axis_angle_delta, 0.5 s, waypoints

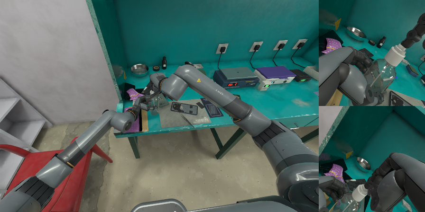R 620 -43 197, 40 9 -91, 89 21 40, 0, tips 23 44 81, 24 48 124, 6 44 75, -13 40 67. L 622 -31 88, 28 -89 -37, -95 -30 0, 51, tips 17 -13 124, 27 -81 124, 6 -80 124, -15 -77 121. Camera 127 -10 620, 66 -8 -75, -12 -99 0

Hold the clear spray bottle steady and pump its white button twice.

right position: 0.0 -0.1 -1.5; rotation: -0.44 0.89 -0.08 0.5; thumb: 0.0 0.1 0.0; index: 0.0 -0.2 -0.1; middle: 0.0 0.0 0.0; ring: 0.0 0.0 0.0
left position: 0.0 0.0 0.0; rotation: -0.91 0.16 -0.38 0.1; gripper: 3.6; thumb: 0.1 -1.2 -0.2; index: -0.1 0.7 -0.1; middle: 0.0 0.5 -0.1; ring: 0.0 0.1 0.0
